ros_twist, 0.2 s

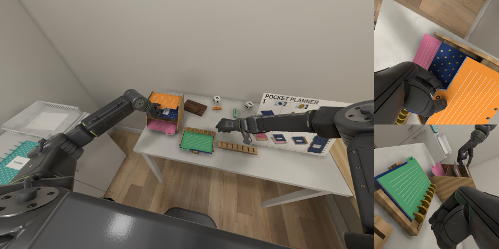R 567 -82 899, 33 15 -93, 1 99 16, 0, tips 18 37 68, 15 41 105, 5 36 63, -8 34 55, -19 32 50. L 609 278 974, 87 -33 -35, 33 -12 93, 8, tips 13 -29 104, 20 -50 105, 5 -49 105, -8 -34 55, -18 -33 49. Base. Camera 129 16 1466, 61 13 -78, 20 -98 0

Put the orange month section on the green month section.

right_twist: {linear: {x: 0.000, y: 0.000, z: 0.000}, angular: {x: 0.00, y: 0.00, z: 0.00}}
right_gripper: {position: 0.000}
right_thumb: {thumb_x: 0.000, thumb_y: 0.000, thumb_z: 0.000}
right_index: {index_x: 0.000, index_y: 0.000, index_z: 0.000}
right_middle: {middle_x: 0.000, middle_y: 0.000, middle_z: 0.000}
right_ring: {ring_x: 0.000, ring_y: 0.000, ring_z: 0.000}
right_little: {little_x: 0.000, little_y: 0.000, little_z: 0.000}
left_twist: {linear: {x: 0.000, y: 0.000, z: 0.000}, angular: {x: 0.00, y: 0.00, z: 0.00}}
left_gripper: {position: 0.002}
left_thumb: {thumb_x: -0.005, thumb_y: -0.009, thumb_z: 0.000}
left_index: {index_x: 0.000, index_y: 0.017, index_z: 0.000}
left_middle: {middle_x: 0.000, middle_y: 0.016, middle_z: 0.000}
left_ring: {ring_x: 0.000, ring_y: 0.000, ring_z: 0.000}
left_little: {little_x: 0.000, little_y: 0.000, little_z: 0.000}
cmd_vel: {linear: {x: 0.000, y: 0.000}, angular: {z: 0.00}}
